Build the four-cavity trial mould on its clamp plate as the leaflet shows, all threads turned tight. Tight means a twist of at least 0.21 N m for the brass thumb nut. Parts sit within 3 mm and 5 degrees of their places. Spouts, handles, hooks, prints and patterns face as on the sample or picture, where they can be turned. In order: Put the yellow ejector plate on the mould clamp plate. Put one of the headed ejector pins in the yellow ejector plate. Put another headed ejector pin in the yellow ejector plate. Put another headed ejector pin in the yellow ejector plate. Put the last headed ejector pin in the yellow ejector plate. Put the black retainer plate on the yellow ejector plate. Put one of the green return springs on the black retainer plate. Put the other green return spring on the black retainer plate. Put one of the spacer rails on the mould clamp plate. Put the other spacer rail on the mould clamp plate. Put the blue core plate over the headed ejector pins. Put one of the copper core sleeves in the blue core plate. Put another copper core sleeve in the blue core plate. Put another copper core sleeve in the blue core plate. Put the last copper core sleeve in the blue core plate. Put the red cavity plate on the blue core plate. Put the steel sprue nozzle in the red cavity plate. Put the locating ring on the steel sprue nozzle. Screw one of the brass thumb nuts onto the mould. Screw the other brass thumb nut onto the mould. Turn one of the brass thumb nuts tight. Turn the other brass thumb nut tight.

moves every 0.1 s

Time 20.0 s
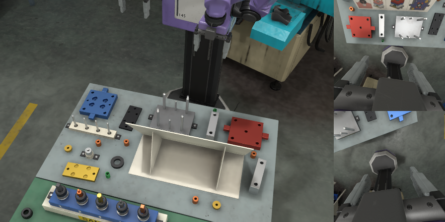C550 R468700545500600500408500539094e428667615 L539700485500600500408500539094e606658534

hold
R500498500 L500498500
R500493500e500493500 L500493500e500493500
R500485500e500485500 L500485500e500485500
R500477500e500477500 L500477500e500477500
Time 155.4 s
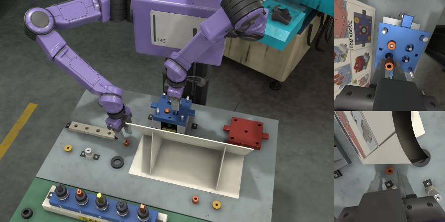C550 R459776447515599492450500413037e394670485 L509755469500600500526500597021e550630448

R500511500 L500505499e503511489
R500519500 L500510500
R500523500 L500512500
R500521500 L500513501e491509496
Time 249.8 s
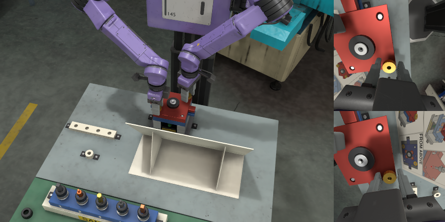C550 R491758467500600500484500401038e433658507 L521758484500600500549501587038e578642474

R499500500500426500500e484523501 L500500500501425500500e476479517
R499500500500426500500 L500500500500425500500
R500500500500426500500e487522502 L500500500500425500500e473479521
R500500500499426500500 L500500500500426500500
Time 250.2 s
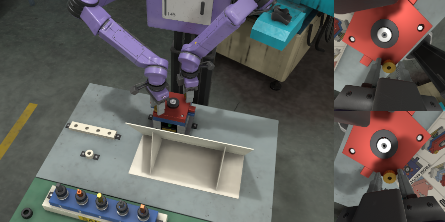C550 R491758467500600500552500414038e428665507 L521759484500600500480500598038e570635480

R500500500499426500500e490521502 L500500500500426500500
R500500500500426500500 L500499500500426500500
R500500500500426500500e492521502 L500499500500425500500
R500500500500426500500 L500499500500425500500
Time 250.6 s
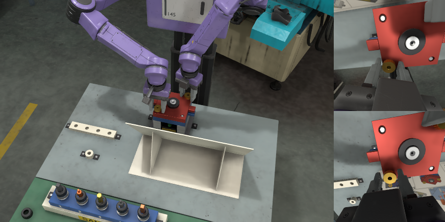C550 R491758467500600500598500478038e425671508 L521759484500600500415500553038e561629489

R500500500500426500500e492520503 L500500500500425500500e476491523
R500500500500427500500 L500500500500427500500
R501500501500434500500 L500500499500435501500
R500500500500445500462e494514503 L500500499500446501461
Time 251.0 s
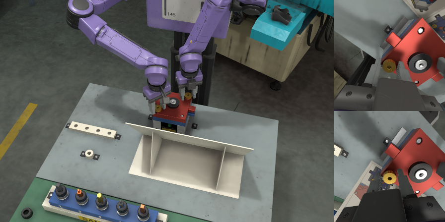C550 R491758467500600500579500562038e423676509 L521758484500600500406500467038e553627496

R500500500500464500500 L501500500500464500500
L500500500500481500500
hold
hold
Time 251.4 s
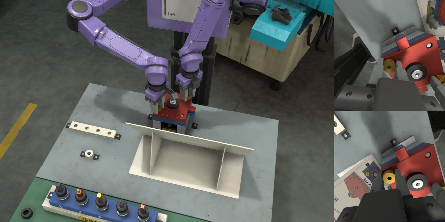C550 R491758467500600500556500583028e423679509 L521758484500600500420500440028e551626498

hold
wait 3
R500501500500514500500 L500500500500514500500
R500501500500529500500 L500500500500529500500
R500501500500548500500e503489498 L500500500500548500500
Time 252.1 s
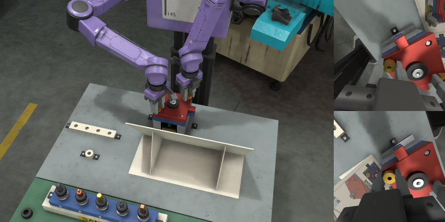C550 R491758467500600500565500576028e423678509 L521758484500600500414500448028e552626498

R500501500500561500500 L500500500500561500500e519505481
R500501500500570500500 L500500500500570500500
R500501500500573500500 L500500500500574500500e528510474
R500501500500575500500 L500500500500575500500
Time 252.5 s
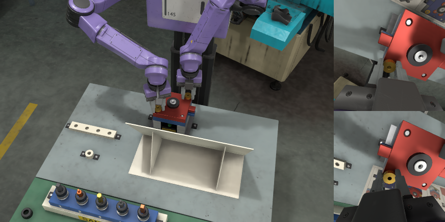C550 R491758467500600500598500518028e424673508 L522758484500600500401500516028e557628492

R500501500500575500500e507482498 L500500500500575500500e532516471
R500501500500575500500 L500500500500575500500
R500501500500575500500e509483498 L500500500500575500500
R500501500500575500500 L500500500500575500500
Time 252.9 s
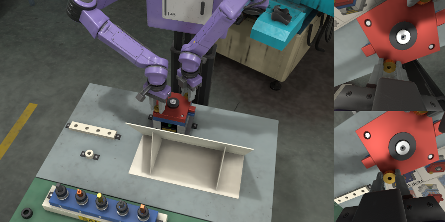C550 R491758467500600500581500441028e427667508 L522759484500600500444500583028e567633483

R499501500500576500500e511481498 L499500500500575500500e531525475
R499501500500576500500 L499500500500575500500
R499501500500576500500e514480498 L499500500500575500500
R499501500500575500500 L499500500500576500500
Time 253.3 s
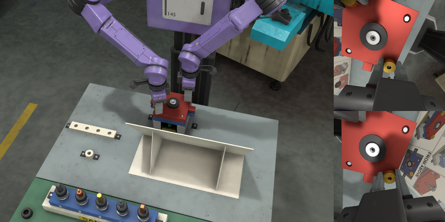C550 R491758467500600500522500402028e431660507 L522759484500600500512500599028e576640476

R499501500501575500500e517479499 L499500501500576500500e523525485
R499501500501575500500 L499500501500576500500
R500501500501575500500e521478500 L500500501500575500500e520525488
R500501501501575500500 L500500501500575500500
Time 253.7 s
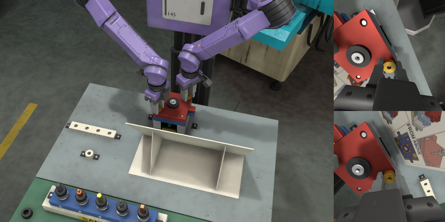C550 R491758467501600500436500423028e436653507 L522759484500600500586500550028e583647471

R500501501501574500500e524479501 L500500501500574500500e517522491
R500501501501567500500 L500500501500566500500
R500501501501556501510e519485501 L500500501500555500510
R500501500500537501500 L500500501500537500500
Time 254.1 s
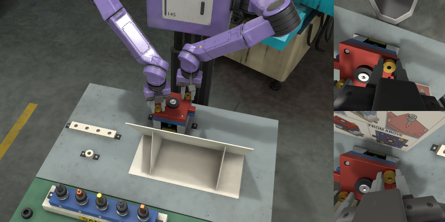C550 R491759467501600500401501487038e444646507 L522759484500600500598500479038e587653469

R500500500
hold
R500499500500500500500 L500500500500500500500
R500499500500487499500 L500500500500486500500e499499501
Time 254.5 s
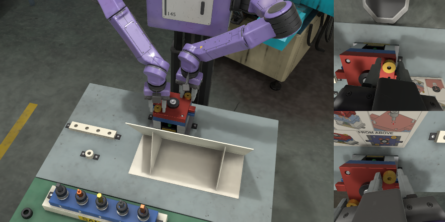C550 R491759467500600500400500504038e446645507 L522759484500600500593500462038e588654469

R500499500500471499500 L500500500500471500500
R500500500500453500500 L500500500500452500500
R499500500500438500500e478520498 L500500500500438500500e488484506
R500500500500430500500 L499500501501429500500
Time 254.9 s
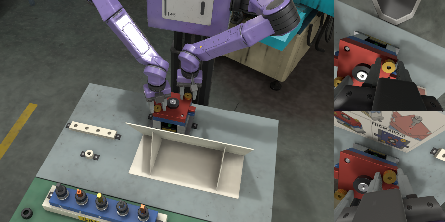C550 R491758467500600500407500464038e441649507 L522759484500600500600500502038e586651470

R499500500500426500500e475525499 L500500500501425500500e484481508
R500500500500425500500 L500500500500424500500
R500500500500424500500e479525500 L500500500500424500500e481479511
R500500500500424500500 L500500500500424500500
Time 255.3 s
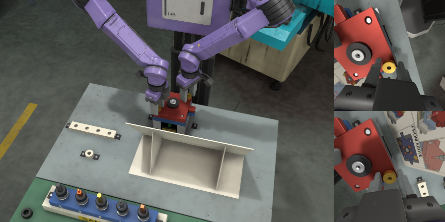C550 R491758467500600501452501412038e434656507 L521759484500600500574500567038e580645473

R500500500499424500500e483524501 L500500500500423500500
R499500500499424500500 L500500500500423500500
R500500500499424500500e485523502 L500499500500423500500e474477519
R500500500500424500500 L500499500500424500500
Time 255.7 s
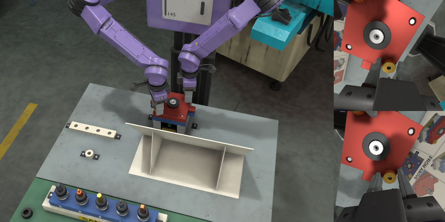C550 R491758467500600500542500409038e429663507 L521759484500600500490500600038e572637478

R500500500500424500500e487522503 L500500500501424500500
R500500500500424500500 L500500500501424501500
R500500500500424500500e490520503 L500500500500423501500
R500500500500424500500 L500500500500423500500
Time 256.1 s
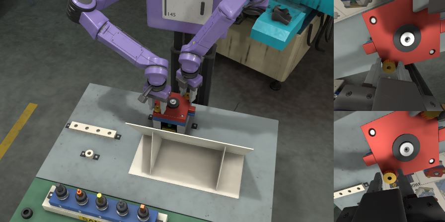C550 R491758467500600500591500459038e426670508 L521759484500600500427500568038e564631486

R500500500500424500500e492520503 L500500500500423500500e472487525
R500500500500424499500 L500500500500424500500
R500500500500426499500e491519504 L500500499500425500500
R500501500500433500500 L500500499500433500500
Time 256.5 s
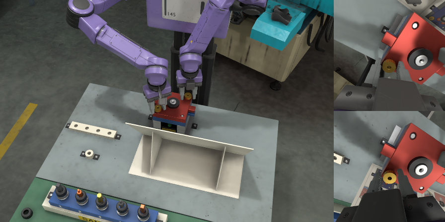C550 R491758467500600500587500549038e423676509 L521759484500600500402500481038e555627494

R500501500499445500462 L500500500500444500462
R500500500499463500500 L500499500500464500500
hold
hold
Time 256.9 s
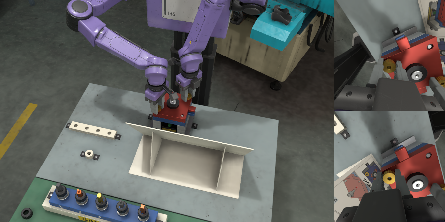C550 R491759467500600500554500584028e422679509 L521759484500600500423500437028e551626498

R500499500500498500500
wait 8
R500498500
hold
hold
R500498500500514500500e500500500 L500499500500513500500
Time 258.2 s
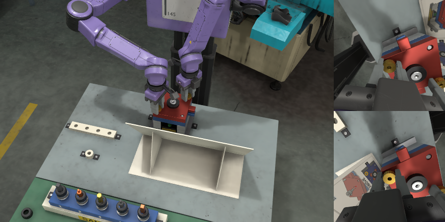C550 R491759467500600500552500585028e422679509 L521759484500600500423500436028e550626498

R500498500500529500500 L500499500500528500500
R500498500500548500500 L500499500500548500500
R500498500500561500500e504486498 L500500500500561500500e521505480
R500498500500570500500 L500500500500570500500
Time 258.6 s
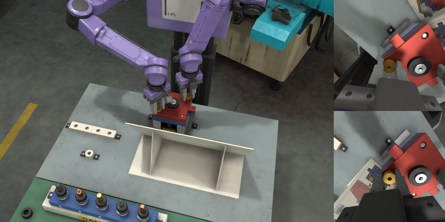C550 R491759467500600500582500557028e423676509 L521759484500600500404500471028e554627495

R500498500500574500500e507482497 L500500500500574500500
R500498500500575500500 L500500500500575500500
R500498500500575500500e508482498 L500500500500575500500e532515471
R500498500500575500500 L500500500500575500500
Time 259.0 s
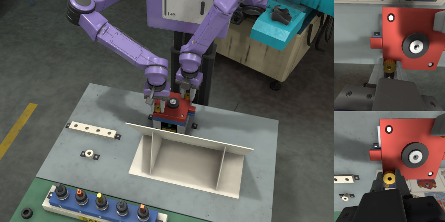C550 R491759467500600500600500491028e425670508 L522759484500600499408500540028e562630487

R500498500500575500500e509482498 L500500500500575500500
R500498500500575500500 L500500500500575500500
R499498500500576500500e511481498 L499500500500575500500
R499499500500576500500 L499500500500575500500e529525478
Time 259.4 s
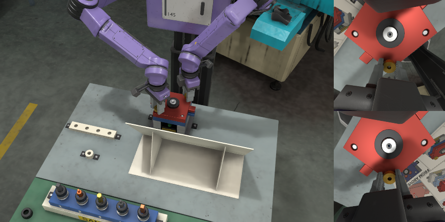C550 R491759467500600500554500416028e428665507 L522759484500600499476500597028e572637479

R499499500500576500500 L499500500500575500500
R499499500500575500500 L499500500500575500500e526525483
R499499500500575500500 L499500500500576500500
R499499500501575500500e518476500 L499500501500576500500e521524487
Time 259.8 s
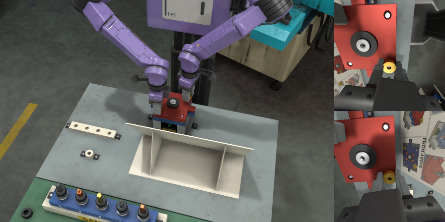C550 R491759467500600500475500403028e433658507 L522759484500600500555500584028e580644473

R499499500501575500500 L500500501500576500500
R499499500501575500500e521477501 L500500501500575500500e518523490
R499499500500574500500 L500500501500574500500
R499499501500567500500e520481502 L500500501500566500500e514519493
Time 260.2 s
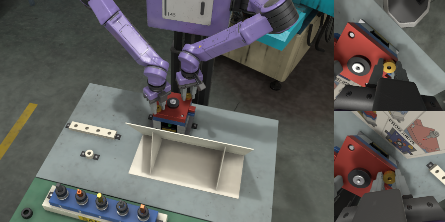C550 R491759467500600500418500443028e440650507 L522759484500600500596500527028e585651470

R499498501500556500510 L500500501500556500510
R500498501500537500500 L500500501500537500500
R500498500
hold
